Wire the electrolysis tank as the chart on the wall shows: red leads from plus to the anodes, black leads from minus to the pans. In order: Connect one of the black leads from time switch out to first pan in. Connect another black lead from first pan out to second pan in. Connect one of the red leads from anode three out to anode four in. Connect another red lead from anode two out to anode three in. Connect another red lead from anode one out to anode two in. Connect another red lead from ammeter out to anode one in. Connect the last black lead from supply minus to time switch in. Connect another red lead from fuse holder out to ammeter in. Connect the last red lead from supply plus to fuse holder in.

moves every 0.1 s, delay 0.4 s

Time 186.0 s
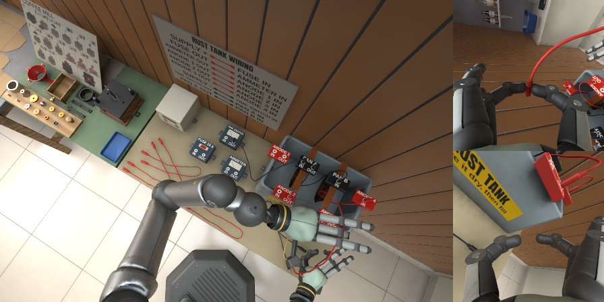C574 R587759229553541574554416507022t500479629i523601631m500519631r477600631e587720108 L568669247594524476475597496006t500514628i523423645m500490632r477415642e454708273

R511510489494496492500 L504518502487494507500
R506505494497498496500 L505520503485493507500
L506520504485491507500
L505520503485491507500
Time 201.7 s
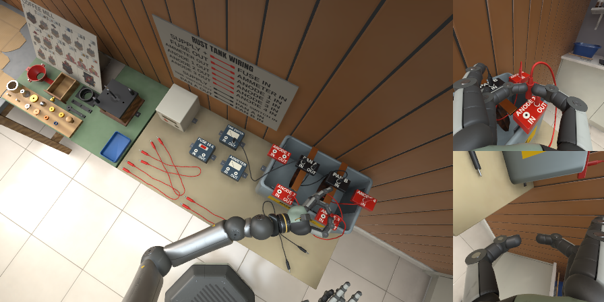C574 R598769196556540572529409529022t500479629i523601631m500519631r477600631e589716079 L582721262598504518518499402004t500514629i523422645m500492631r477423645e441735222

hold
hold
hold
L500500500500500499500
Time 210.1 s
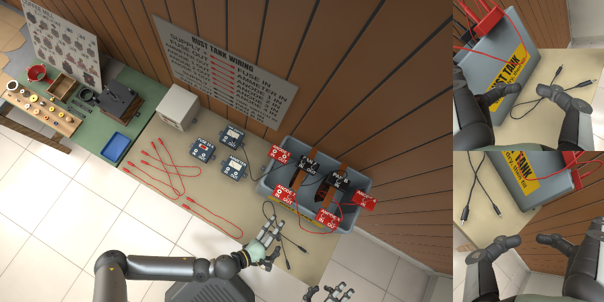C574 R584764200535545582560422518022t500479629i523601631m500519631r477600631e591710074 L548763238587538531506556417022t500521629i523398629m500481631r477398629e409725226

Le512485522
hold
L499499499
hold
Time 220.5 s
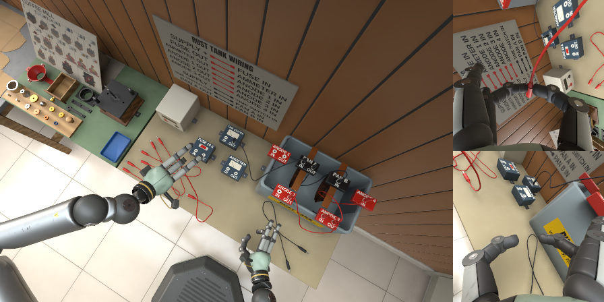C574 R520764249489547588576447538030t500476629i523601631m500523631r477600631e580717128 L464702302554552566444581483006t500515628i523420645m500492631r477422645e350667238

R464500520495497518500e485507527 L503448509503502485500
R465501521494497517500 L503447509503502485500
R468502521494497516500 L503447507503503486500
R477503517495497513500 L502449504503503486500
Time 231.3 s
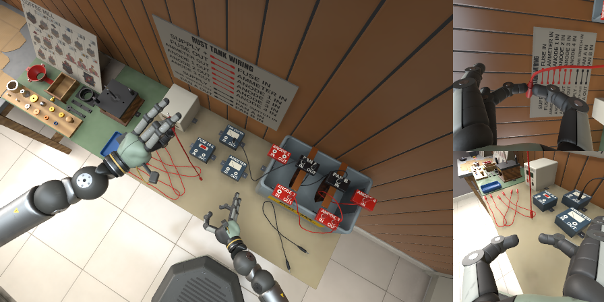C574 R489766268456545577587500550030t500476629i523601631m500523631r477600631e565724149 L466657312576509564493600494006t500515628i523422645m500491631r477422645e343657231

L501477498
L500484498
hold
hold
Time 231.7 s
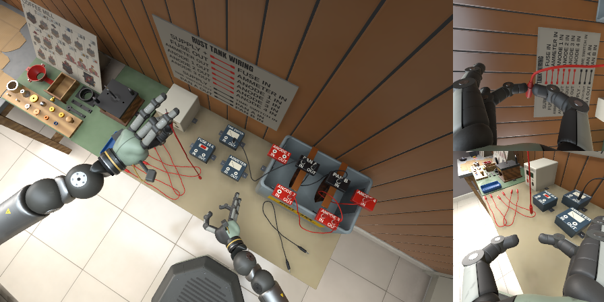C574 R489766268456545577587500550030t500476629i523601631m500523631r477600631e565724149 L466649312576509564493600494006t500515628i523422645m500491631r477422645e344658232

hold
hold
R494505513
R487511528e480500529
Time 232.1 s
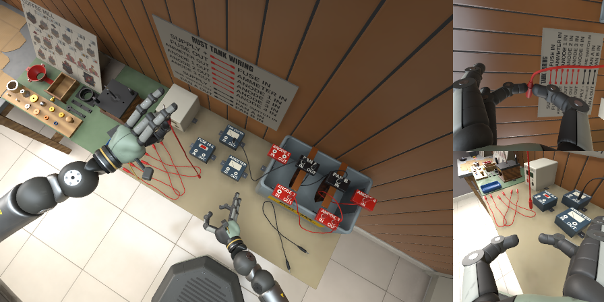C574 R489766268456545577587500550030t500476629i523601631m500523631r477600631e565724149 L466645312577509564493600494006t500515628i523422645m500491631r477422645e345658233

R483514535500500499500
R484514534
R484514533
R485512532
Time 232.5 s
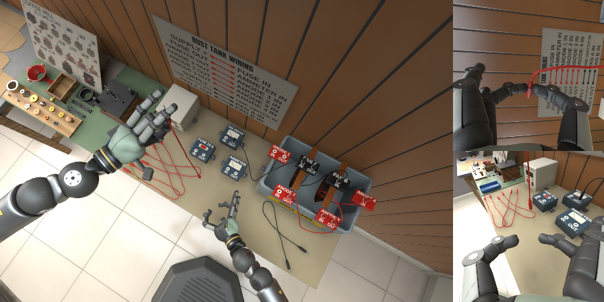C574 R486768274455545577587500550030t500476629i523601631m500523631r477600631e561725155 L466645312576509564493600494006t500515628i523422645m500491631r477422645e345658233

R485513533501500499500
R486512531
R491507518
R497502505
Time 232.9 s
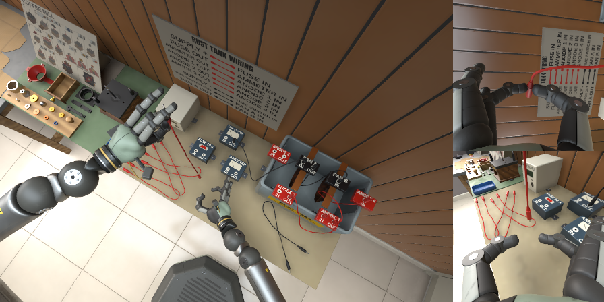C574 R479775289455545577586500550030t500476629i523601631m500523631r477600631e547724168 L466646312576509564493600494006t500515628i523422645m500491631r477422645e345658233

hold
hold
hold
hold
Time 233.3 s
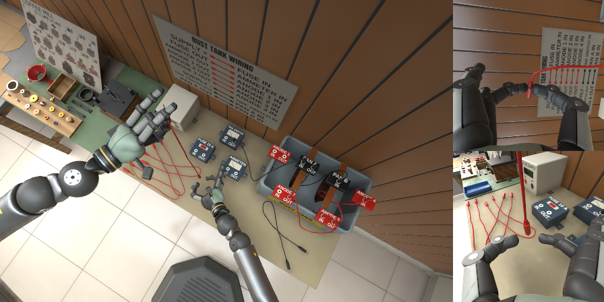C574 R474779298456545577586499550030t500476629i523601631m500523631r477600631e538722176 L466646313576509564493600494006t500515628i523422645m500491631r477422645e345658233

R499498501t500502500m500499500r500502498
R493496509500500499500t500504500m500496500e489492513
R488494517t500505498i500501499m500495498e480488520
R489495513501500499500t500502500m500499500e483491516
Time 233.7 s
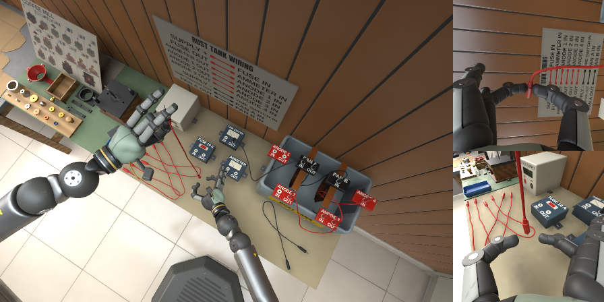C574 R475779298456545577586499550030t500476629i523601631m500523631r477600631e538722176 L466645312576509564493600494006t500515628i523422645m500491631r477422645e345658233

R496498503t500500499m500498499
Rt500504498i500499500m500492497r500501499
Rt500499500i500502498m500499500r500503497
Rt500503501m500497501
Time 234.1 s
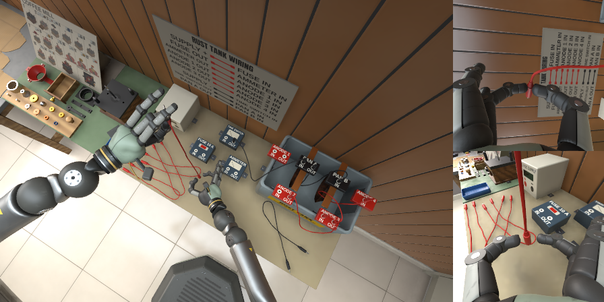C574 R471778303456546577586498550023t500479628i523601631m500520630r477600632e532719181 L466646312576509564493600494006t500515628i523422645m500491631r477422645e345658233

Rt500503501m500497502
hold
Rt500504500m500495500
Rt500504500m500495500
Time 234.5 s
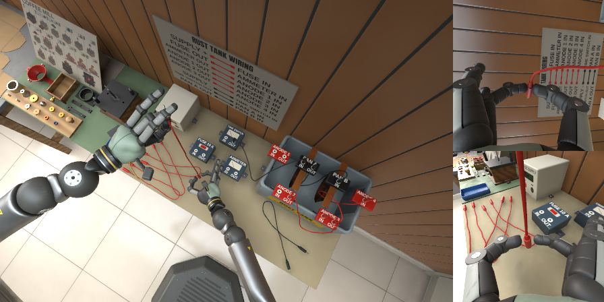C574 R471778303457546578587497550019t500480628i523599633m500517629r477599632e533719181 L466645312576509564493600494006t500515628i523422645m500491631r477422645e345658233

Rt500504500m500495500
Rt500499500m500499500
Rt500503497i500502498m500493495r500502498
Rt500508494i500499501m500486490r500499501
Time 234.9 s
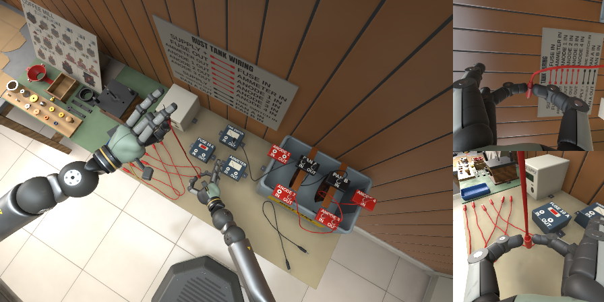C574 R471778303456546578586497550010t500484629i523599632m500512630r477599632e533719181 L466646312576509564493600494006t500515628i523422645m500491631r477422645e345658233

Rt500512492i500495504m500482487r500496503
Ri500494505m500484490r500494504
Rt500511494i500493505m500483490r500494505
Ri500494504r500493504
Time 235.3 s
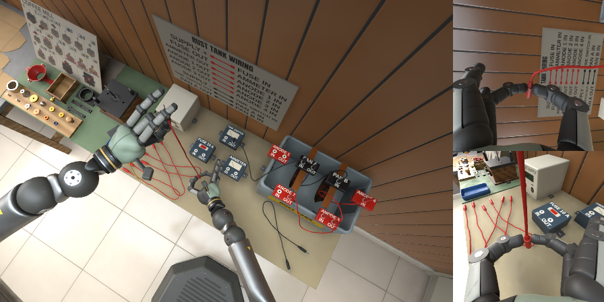C574 R471778303456546578586497550007t500485628i523599633m500510629r477598633e533719181 L466646312576509564493600494006t500515628i523422645m500491631r477422645e345658233

Rr500493504
R500498498i500495503r500493504
R497494493i500494503r500493504
R493489487i500494503r500493504
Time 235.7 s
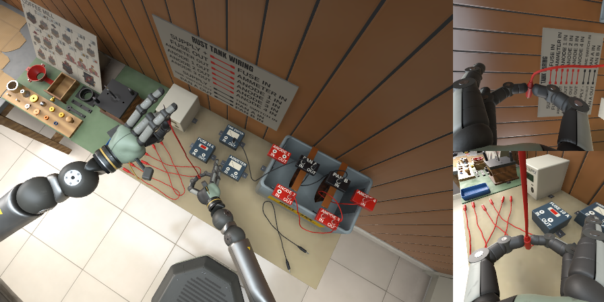C574 R471778303456546578586497550005t500486627i523591638m500509629r477591638e533719181 L466646312576509564493600494006t500515628i523422645m500491631r477422645e345658233

R489483480i500495503r500494503
R486478475i500494503
R485476472e514506486
R485476473i500497501r500498501e512504489
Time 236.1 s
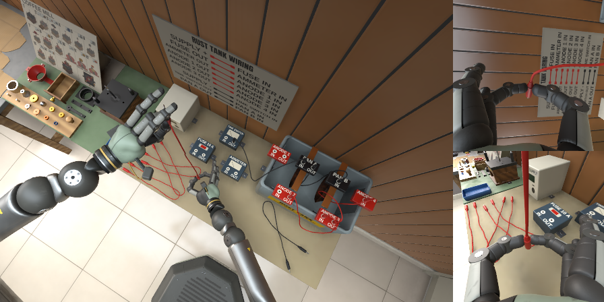C574 R469776301456546578586497550005t500486628i523585642m500509629r477583643e535720179 L466646312577509564493600494006t500515628i523422645m500491631r477422645e345658233

R487481478i500498501
R491486484500500501500
R496493492
R499497496
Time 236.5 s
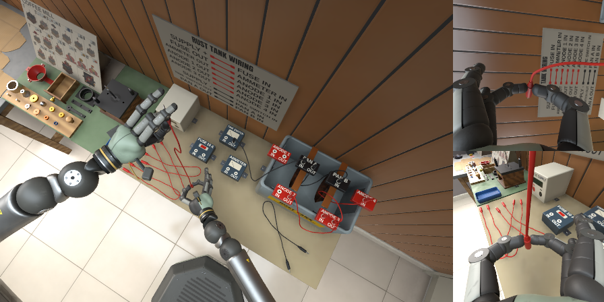C574 R463766290457546578587497550005t500486628i523579645m500509629r477579645e541724173 L466645312577509564493600494006t500515628i523422645m500491631r477422645e345658233

hold
hold
hold
B500503498
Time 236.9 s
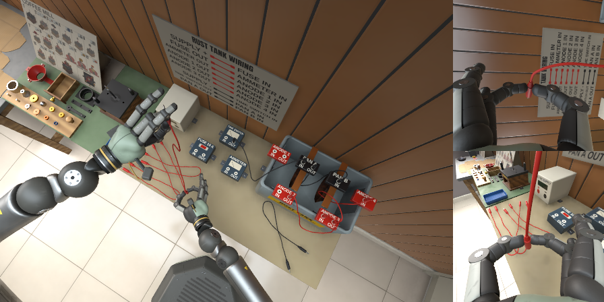C574 R460763286457545578587497550005t500486628i523579645m500509629r477578645e542725171 L466646312576509564493600494006t500515628i523422645m500491631r477422645e345658233

B500510493
B499518487
B499526481
R498499500 B499534475
B499541470
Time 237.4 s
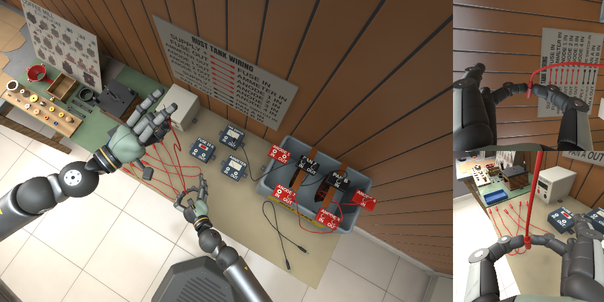C574 R461763286457545578587497550005t500486628i523578645m500509629r477578645e541725171 L466645312577509563493600494006t500515628i523422645m500491631r477422645e344658235

B499546465
B499551462
B500555459
B500559456
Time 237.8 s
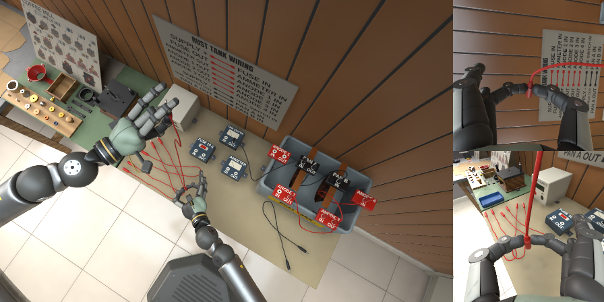C574 R459763291462545581590497544005t500486628i523578645m500509629r477578645e531725171 L467645317581509558493600495006t500515628i523422645m500491631r477422645e340658249

B500561454
B499563453
B500562453
B500560455
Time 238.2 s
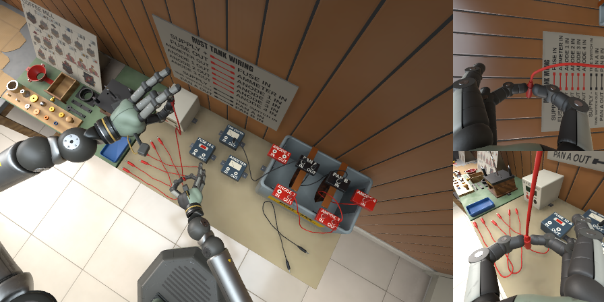C574 R458763302472545584594497533005t500486628i523578645m500509629r477578645e515725174 L468645326587509549492600495006t500515628i523422645m500491631r477422645e334658275

B500559457
B499555459
B499550462
B499546466
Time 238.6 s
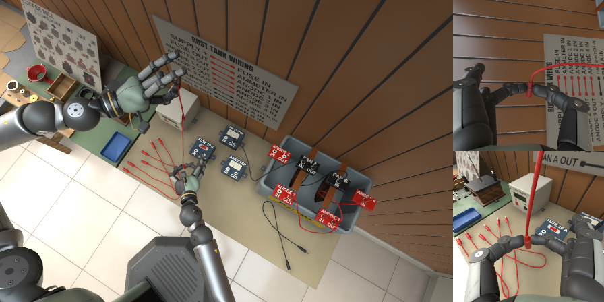C574 R458763314484545588598497520005t500486628i523578645m500509629r477578645e497725179 L471646337593509536492600496006t500515628i523422645m500491631r477422645e332658304

B499540470
B499533475
B499525481
B500518487
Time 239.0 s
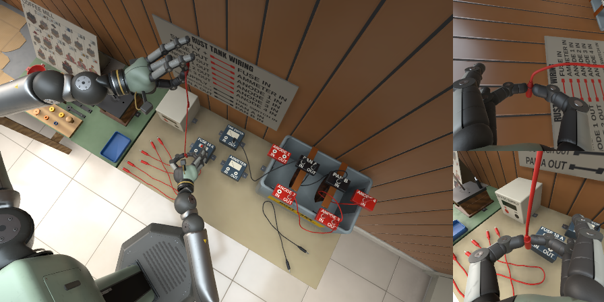C574 R460763324494545589600497508005t500486628i523578645m500509629r477578645e482725185 L476646346597509524491600498006t500515628i523422645m500491631r477422645e333658329

B500509493
hold
hold
hold
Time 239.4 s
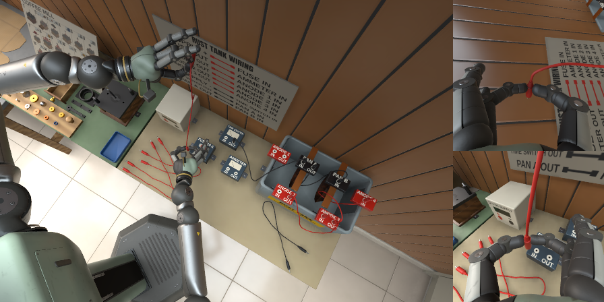C574 R461763330500546589600497501005t500486628i523578645m500509629r477578645e475725189 L479646351598509518491600498006t500515628i523422645m500491631r477422645e335659342

hold
hold
hold
hold
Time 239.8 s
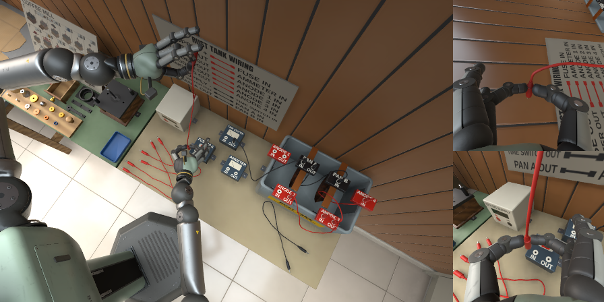C574 R462763330501545589600497500005t500486628i523578645m500509629r477578645e475725189 L480645350598509517491600498006t500515628i523422645m500491631r477422645e335658342

hold
hold
hold
R505495490499502500500 L509498493498500500500
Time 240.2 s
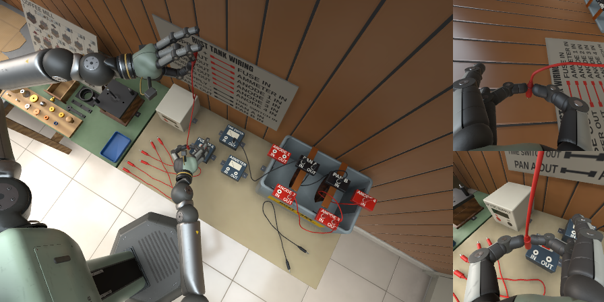C574 R461763331501545589600497500005t500486628i523578645m500509629r477578645e475725190 L479646351598509517491600498006t500515628i523422645m500491631r477422645e335658342

R511489481499505501500 L521496487496500500500
R521484471497511501500 L536494480494501500500
R527481465496516502500e508503475 L545492475493501501500
R531478463496519502500e508501477 L549492472492501501500t500493496m500509495
